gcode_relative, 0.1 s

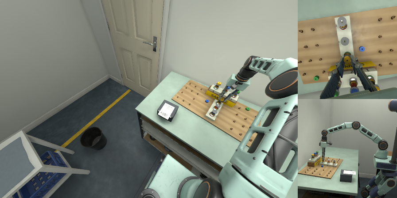R 678 24 107, 0 -1 -100, -5 100 -1, 25. Base. Camera -20 181 672, 50 38 -78, 61 -80 0

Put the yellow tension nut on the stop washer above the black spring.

G91 G1 X0.0 Y0.0 Z0.0 A0.0 B0.0 C-5.7 S15.8
